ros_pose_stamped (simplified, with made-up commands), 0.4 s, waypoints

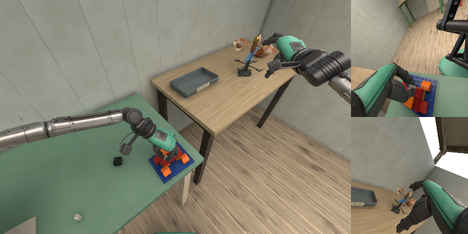R 639 -330 363, 66 0 -75, 75 0 66, 96, tips 15 -12 123, 24 106 124, 7 106 125, -10 40 66, -22 39 60. L 401 37 88, 0 0 -100, 18 98 0, 7, tips 15 -33 124, 23 -53 125, 6 -57 126, -10 -43 56, -22 -42 51. Base. Head 0 43. Camera 111 0 621, 68 0 -73, 0 -100 0
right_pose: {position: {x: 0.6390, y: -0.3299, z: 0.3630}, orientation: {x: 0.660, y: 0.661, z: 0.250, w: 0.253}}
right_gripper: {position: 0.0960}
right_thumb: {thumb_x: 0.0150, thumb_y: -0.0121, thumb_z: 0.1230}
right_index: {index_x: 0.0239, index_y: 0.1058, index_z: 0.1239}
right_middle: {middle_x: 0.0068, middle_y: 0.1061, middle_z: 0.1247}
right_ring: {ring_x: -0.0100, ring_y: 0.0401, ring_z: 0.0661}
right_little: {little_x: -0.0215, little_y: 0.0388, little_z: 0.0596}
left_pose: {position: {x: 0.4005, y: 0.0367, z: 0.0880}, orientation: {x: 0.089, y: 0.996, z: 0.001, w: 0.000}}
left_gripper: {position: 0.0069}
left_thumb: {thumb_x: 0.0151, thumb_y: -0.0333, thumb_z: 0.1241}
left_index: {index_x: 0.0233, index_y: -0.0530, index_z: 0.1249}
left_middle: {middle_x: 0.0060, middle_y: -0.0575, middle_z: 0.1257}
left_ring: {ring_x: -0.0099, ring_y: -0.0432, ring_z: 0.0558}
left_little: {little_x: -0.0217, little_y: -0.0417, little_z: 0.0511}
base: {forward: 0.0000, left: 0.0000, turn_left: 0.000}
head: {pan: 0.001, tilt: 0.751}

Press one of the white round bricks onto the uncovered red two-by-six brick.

right_pose: {position: {x: 0.6394, y: -0.3291, z: 0.3626}, orientation: {x: 0.659, y: 0.663, z: 0.251, w: 0.253}}
right_gripper: {position: 0.0958}
right_thumb: {thumb_x: 0.0154, thumb_y: -0.0123, thumb_z: 0.1227}
right_index: {index_x: 0.0243, index_y: 0.1061, index_z: 0.1239}
right_middle: {middle_x: 0.0068, middle_y: 0.1059, middle_z: 0.1248}
right_ring: {ring_x: -0.0101, ring_y: 0.0405, ring_z: 0.0645}
right_little: {little_x: -0.0208, little_y: 0.0390, little_z: 0.0591}
left_pose: {position: {x: 0.4012, y: 0.0376, z: 0.0854}, orientation: {x: 0.088, y: 0.996, z: 0.000, w: 0.001}}
left_gripper: {position: 0.0000}
left_thumb: {thumb_x: 0.0138, thumb_y: -0.0424, thumb_z: 0.1212}
left_index: {index_x: 0.0224, index_y: -0.0500, index_z: 0.1235}
left_middle: {middle_x: 0.0060, middle_y: -0.0495, middle_z: 0.1217}
left_ring: {ring_x: -0.0100, ring_y: -0.0435, ring_z: 0.0556}
left_little: {little_x: -0.0211, little_y: -0.0409, little_z: 0.0514}
base: {forward: 0.0001, left: -0.0002, turn_left: 0.000}
head: {pan: -0.001, tilt: 0.749}
